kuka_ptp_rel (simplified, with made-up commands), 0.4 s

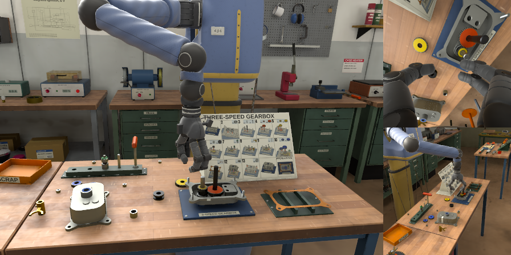R joints 87 37 -107 96 -72 -5 121, 775 -214 129, 1 0 -100, 89 46 1, 51, tips 0 -38 161, 15 36 162, -15 36 162. Torso joints 909. Base. Camera 1659 -272 552, -95 6 -31, 6 100 2

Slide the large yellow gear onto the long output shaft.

PTP_REL {A1 -2.05, A2 3.64, A3 -6.10, A4 8.34, A5 6.08, A6 -6.09, A7 -34.60}
GRIP(51.6)
SET_torso({t1 3.0})
SET_base({forward 0.0, left 0.2, turn_left 0.07})
